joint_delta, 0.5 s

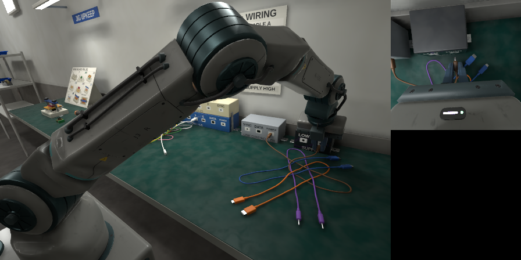R joints 55 54 43 74 -31 42 -13, 683 -328 46, 42 0 -91, 1 -100 0, 10. Torso joints 461. Base. Camera 22 -413 382, 68 61 -40, 64 -77 -9

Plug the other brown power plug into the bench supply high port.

R485513497473500510498490 B500500500
